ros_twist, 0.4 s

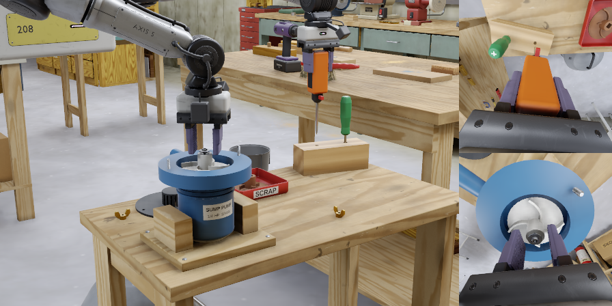R 529 137 199, 0 0 -100, 64 77 0, 36. L 277 617 280, 0 1 -100, -23 -97 -1, 42. Base. Camera 1582 -454 526, -82 50 -27, 53 85 -2

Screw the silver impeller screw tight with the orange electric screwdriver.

right_twist: {linear: {x: -0.001, y: 0.000, z: 0.007}, angular: {x: 0.00, y: 0.00, z: 0.00}}
right_gripper: {position: 0.036}
left_twist: {linear: {x: 0.008, y: -0.014, z: 0.007}, angular: {x: 0.00, y: 0.00, z: 0.00}}
left_gripper: {position: 0.032}
cmd_vel: {linear: {x: 0.000, y: 0.000}, angular: {z: 0.000}}
